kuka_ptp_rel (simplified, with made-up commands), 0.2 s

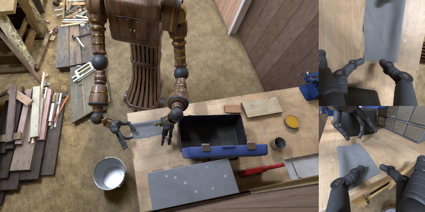R joints 46 -11 26 -116 70 163, 668 111 39, 7 92 -38, 100 -4 8, 36, tips 0 -28 145, 23 101 131, 0 26 147, -23 102 130. L joints 26 16 83 32 -104 26, 598 290 46, 8 -28 -96, -92 -39 4, 36, tips 0 28 145, 23 -102 130, 0 -26 146, -23 -102 130. Torso joints 851. Camera 1064 330 1323, -44 -6 -90, -22 98 4

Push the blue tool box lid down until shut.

R: PTP_REL {A1 -1.40, A2 -0.25, A3 3.94, A4 -1.18, A5 1.02, A6 2.39}
R: GRIP(36.9)
R: SET_index({index_x 0.0, index_y 0.5, index_z -1.1})
L: PTP_REL {A1 -0.06, A2 0.23, A3 1.51, A4 -0.45, A5 -0.49, A6 0.27}
L: GRIP(36.7)
